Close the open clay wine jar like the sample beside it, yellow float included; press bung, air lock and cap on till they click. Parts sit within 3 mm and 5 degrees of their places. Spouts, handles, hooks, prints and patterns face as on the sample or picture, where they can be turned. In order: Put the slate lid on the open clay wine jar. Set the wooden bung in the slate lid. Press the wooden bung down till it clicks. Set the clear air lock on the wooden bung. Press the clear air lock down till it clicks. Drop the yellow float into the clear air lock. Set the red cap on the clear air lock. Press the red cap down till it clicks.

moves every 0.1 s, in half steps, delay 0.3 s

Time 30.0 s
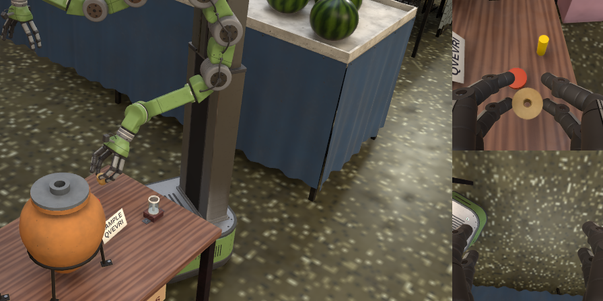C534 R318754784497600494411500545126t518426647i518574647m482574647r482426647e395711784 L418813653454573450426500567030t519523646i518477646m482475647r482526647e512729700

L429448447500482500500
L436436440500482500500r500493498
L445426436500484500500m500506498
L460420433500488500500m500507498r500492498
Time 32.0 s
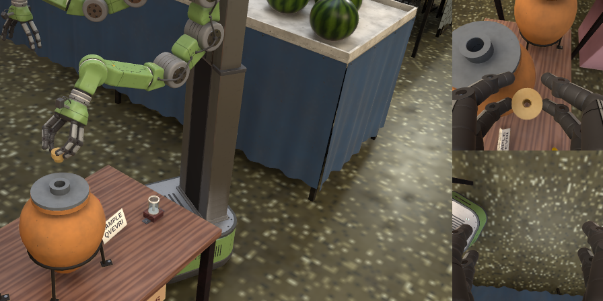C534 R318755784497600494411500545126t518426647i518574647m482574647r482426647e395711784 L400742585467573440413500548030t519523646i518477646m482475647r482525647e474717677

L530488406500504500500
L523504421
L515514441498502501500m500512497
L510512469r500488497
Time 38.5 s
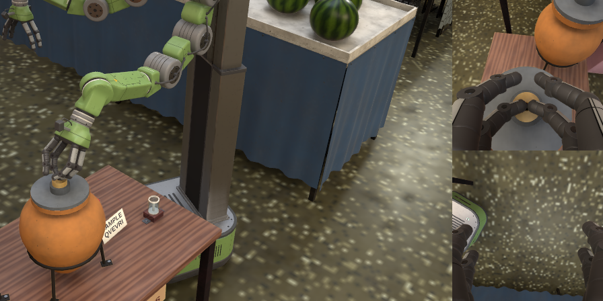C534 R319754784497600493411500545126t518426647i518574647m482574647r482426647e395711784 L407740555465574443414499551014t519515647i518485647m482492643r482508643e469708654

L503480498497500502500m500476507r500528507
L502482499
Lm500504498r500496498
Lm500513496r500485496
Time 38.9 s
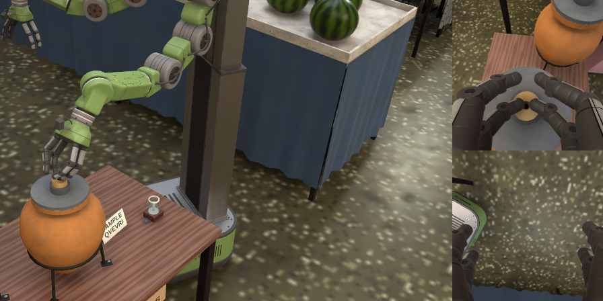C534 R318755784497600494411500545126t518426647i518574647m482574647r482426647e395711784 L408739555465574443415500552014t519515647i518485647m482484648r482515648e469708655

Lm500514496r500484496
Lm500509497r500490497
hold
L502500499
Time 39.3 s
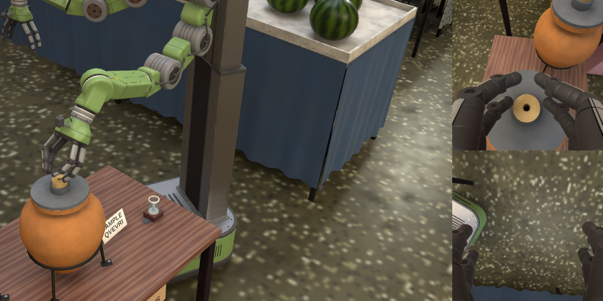C534 R319754784497600494411500545126t518426647i518574647m482574647r482426647e395711784 L407737555465573442415500552014t519515647i518485647m482476649r482525650e469708655

hold
hold
L503498501
hold
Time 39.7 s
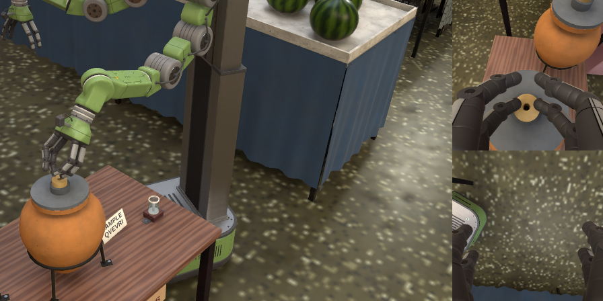C534 R319754784497600494411500545126t518426647i518574647m482574647r482426647e395711784 L407737555464573442415500552014t519515647i518485647m482485647r482516647e469708655

hold
L524496520497514502500t500505500i500495500m500495500r500505500
L545494540495528503500t500511500i500489500m500489500r500510500
L563502549493536505500t500515500i500484500m500484500r500515500
L574512546493538505500t500517500i500482500m500482500r500518500
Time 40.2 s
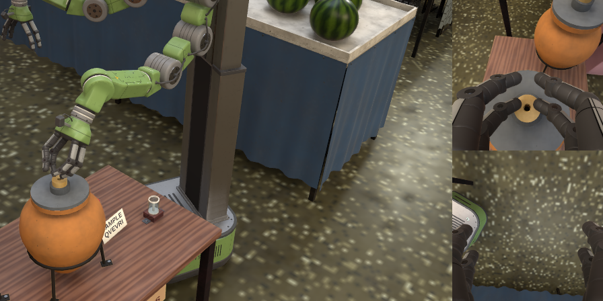C534 R319754784497600494411500545126t518426647i518574647m482574647r482426647e395711784 L408737555464573442415500553014t519515647i518485647m482485646r482516647e469708655

L584532544493536507500t500517500i500481500m500481500r500519500
L589550540493532507500t500517500i500481500m500481500r500519500
L590566538495526506500t500514500i500485500m500485500r500515500
L587572534496520505500
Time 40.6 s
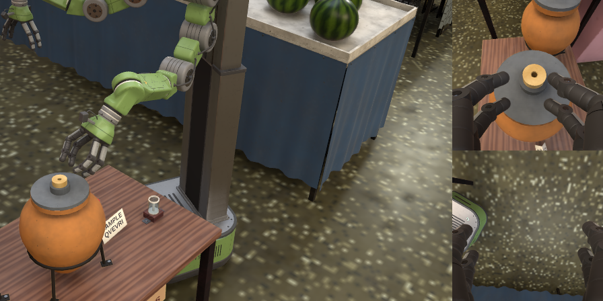C534 R319754784497600494411500545126t518426647i518574647m482574647r482426647e395711784 L421738564448569450431500572050t519534647i518467647m482467647r482533647e480714663

L581578536499516506500
L578580538498512504500m500498500
L571582543498506504500
L566584546
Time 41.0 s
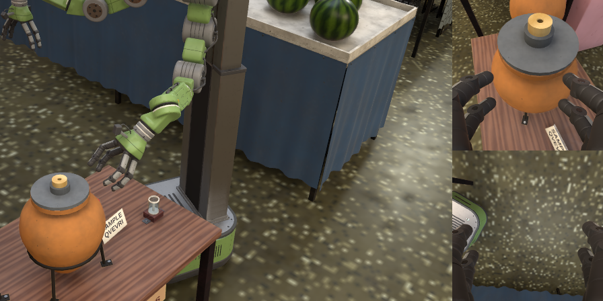C534 R319754784497600494411500545126t518426647i518574647m482574647r482426647e395711784 L438751572437565457444500583083t519550647i518451647m482451647r482549647e490720673

L559584554
L554582560498500501500
L548582569498496501500
L541580574500494500500
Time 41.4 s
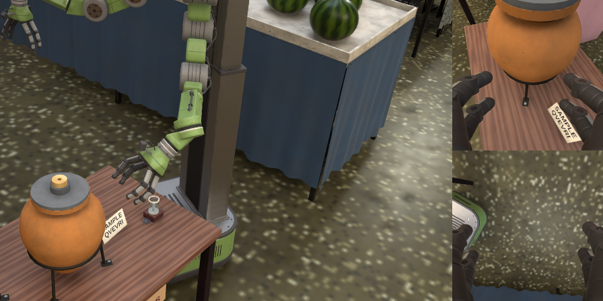C534 R319754784497600494411500545126t518426647i518574647m482574647r482426647e395711784 L453769580434563459448500585084t519550647i518450647m482449647r482550647e494725682

L534576581502492499500
L529572584502492499500
L522568592502490499500
L517562595501488497500
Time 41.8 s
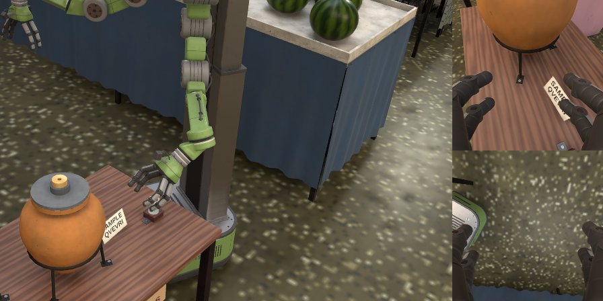C534 R319754784497600494411500545126t518426647i518574647m482574647r482426647e395711784 L462785595434562457445500584084t519550647i518450647m482449647r482550647e494728694

L513554596501488497500
L508548592502490499500
L503538581502492499500
L500528563502492499500
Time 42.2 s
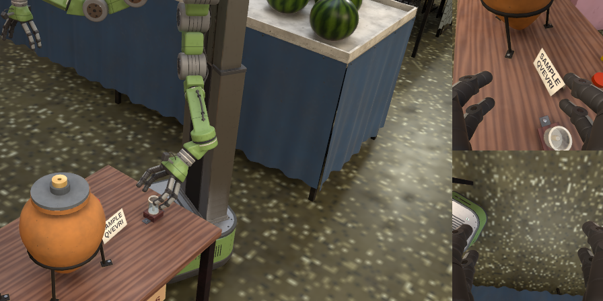C534 R319754784497600494411500545126t518426647i518574647m482574647r482426647e395711784 L467799614439563453439500579085t519550647i518450647m482449647r482550647e491728709

L502516535
hold
hold
L502500499
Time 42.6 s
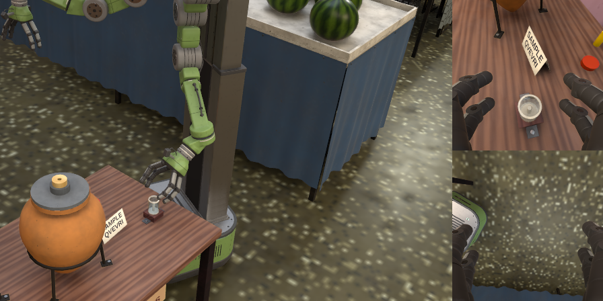C534 R318755784497600494411500545126t518426647i518574647m482574647r482426647e395711784 L468806629442564450435500576085t519550647i518450647m482449647r482550647e486726722

L502504499t500496500i500502500m500502500r500498500
L498518497t500491500i500507500m500508500r500493500
L493534493t500488500i500511500m500511500r500489500
L493540493i500511500m500511500r500489500
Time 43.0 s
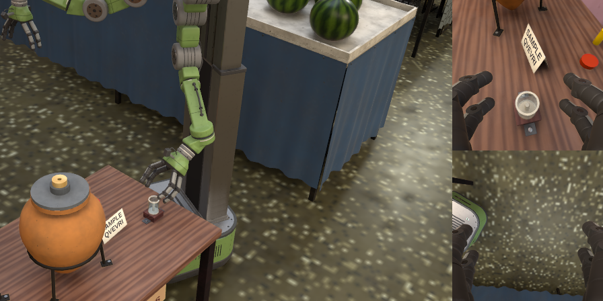C534 R318754784497600494411500545126t518426647i518574647m482574647r482426647e395711784 L468807629442564450434500576084t519550647i518450647m482449647r482550647e485725723

L497536495i500511500m500512500r500489500
L501524497t500493500i500512500m500512500r500488500
L502514499t500489500i500512500m500512500r500488500
L503506501t500488500i500512500m500511500r500488500
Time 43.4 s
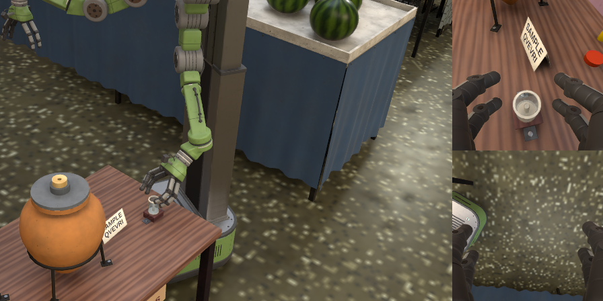C534 R318755784497600494411500545126t518426647i518574647m482574647r482426647e395711784 L466813628442564450435500576062t519538647i518461647m482461647r482539647e487727720

Lt500494500i500506500m500506500r500494500
Lt500497499i500502499m500501499r500498499
Lt500492497i500510496m500511496r500489496
L502494499t500485495i500521492m500522492r500478492
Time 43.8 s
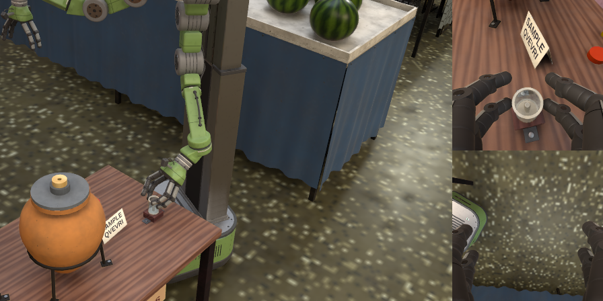C534 R318754784497600494411500545126t518426647i518574647m482574647r482426647e395711784 L466816628442564450435500576036t519527647i518475647m482474647r482526647e488729718

L502488499t500479492i500530487m500533486r500467486
L503478501t500483492i500525488m500535484r500465484
L501472502t500512505i500483507m500501501r500499501
L501468502
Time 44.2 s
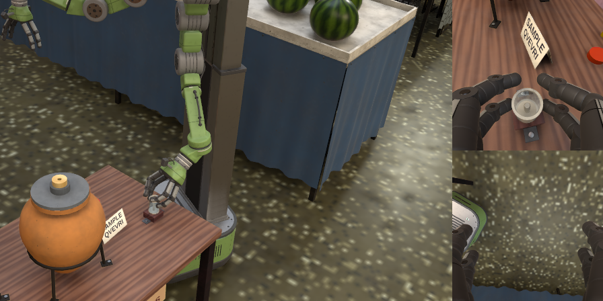C534 R318754784497600494411500545126t518426647i518574647m482574647r482426647e395711784 L466815628442564450434500576009t519515643i518489642m482476646r482524646e488728718

L502464499m500502501
L503454498r500497500
L503450501
L502466499m500504499r500496499
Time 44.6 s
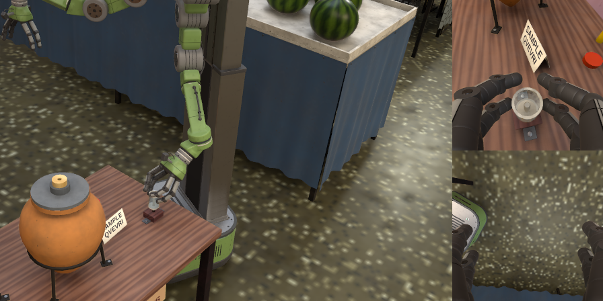C534 R318755784497600494411500545126t518426647i518574647m482574647r482426647e395711784 L466809628442564450435500576022t519521646i518482645m482475647r482525647e487727721

L502486499m500505499r500495499
hold
Lm500506499
L501498494m500506498r500494498
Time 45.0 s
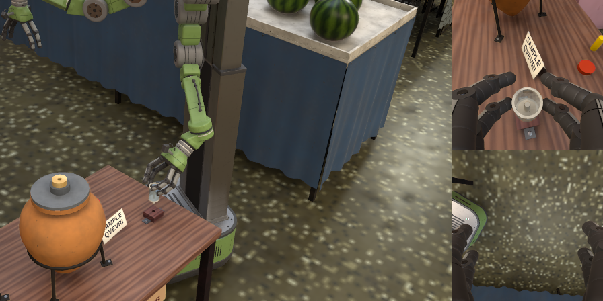C534 R318755784497600494411500545126t518426647i518574647m482574647r482426647e395711784 L466802628442565450434500575029t519523647i518478646m482475648r482525647e486724725

L502486474500502500500m500506498
L503470449500506500500m500507498r500493498
L503456427500508500500
L501448417500510500500r500493498
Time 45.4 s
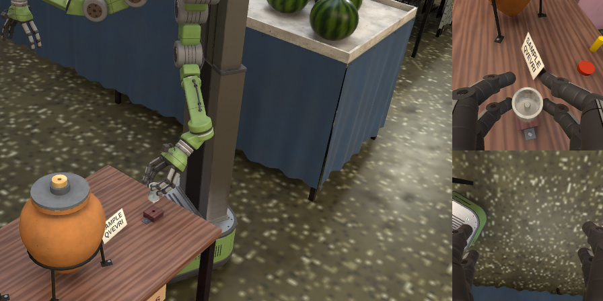C534 R318754784497600494411500545126t518426647i518574647m482574647r482426647e395711784 L466801627442564450435500576029t519523647i518478646m482475647r482525647e486724724

L497440412500508500500m500508498r500492498
Re500498500 L496434413500508500500e518512431
L492430418
L488426423r500491498
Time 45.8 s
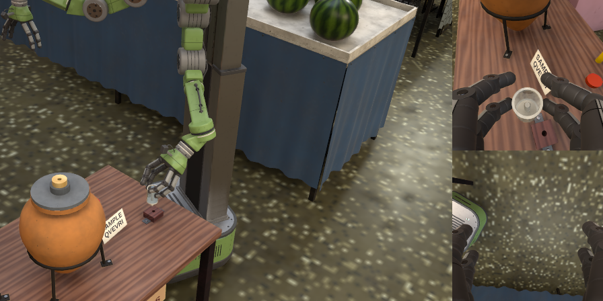C534 R318754784497600494411500545126t518426647i518574647m482574647r482426647e395711784 L466792612439564453439500579029t519523647i518478646m482475647r482525647e490726715

L483422427498502501500m500509497r500491497
L480422429
L476420434500498500500r500491497
L472416439500496500500m500510497r500490497
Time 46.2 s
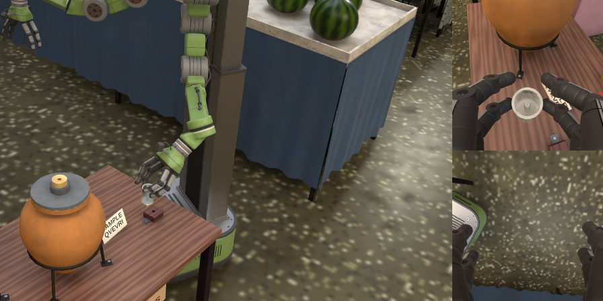C534 R319754784497600494411500545126t518426647i518574647m482574647r482426647e395711784 L463777595438565455441500581029t519523647i518478646m482475647r482524647e493727701

L466416444500494500500
L459416448501492502500
L455414453501490502500m500511497
L450414457498488501500r500489497
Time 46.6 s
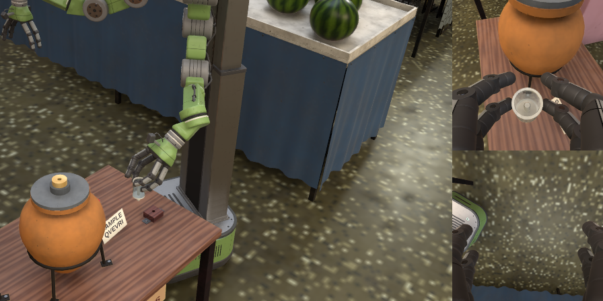C534 R319754784497600494411500545126t518426647i518574647m482574647r482426647e395711784 L457760582439564454440500580029t519523647i518478646m482476647r482524647e494725689

L444418461498486501500
L439420465500484500500m500512497
L433424466500482500500r500488497
L427428468500482500500
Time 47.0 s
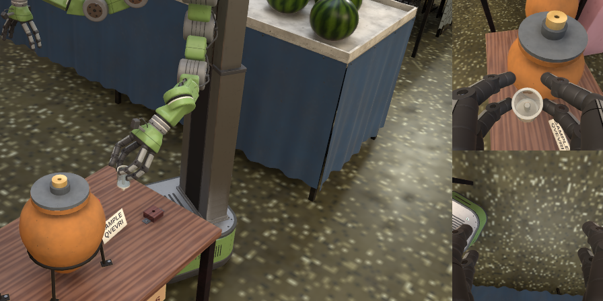C534 R319754784497600494411500545126t518426647i518574647m482574647r482426647e395711784 L447743572442564450434500575029t519523647i518478646m482476647r482524647e492721679

L419438468498480501500
L414448467498478501500m500513497
L414466467500480500500r500487497
L417478468500482500500
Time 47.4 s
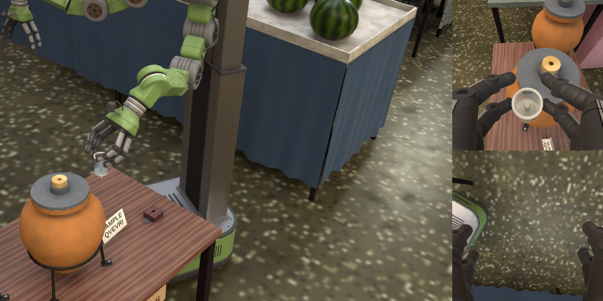C534 R319754784497600494411500545126t518426647i518574647m482574647r482426647e395711784 L432728565449565443425500566029t519523647i518478647m482476647r482524647e487715670

L429494471500486500500m500513496
L445502477498490501500
L472504488498494501500m500514496r500486496
hold
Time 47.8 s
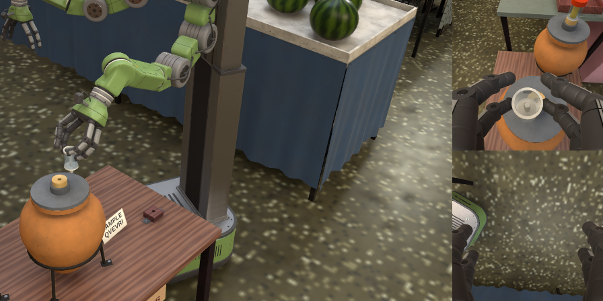C534 R318754784497600494411500545126t518426647i518574647m482574647r482426647e395711784 L414722558458565436416500555029t519523647i518478647m482476647r482524647e476709662

hold
Lr500485496
L503500501m500515496
Lm500515495
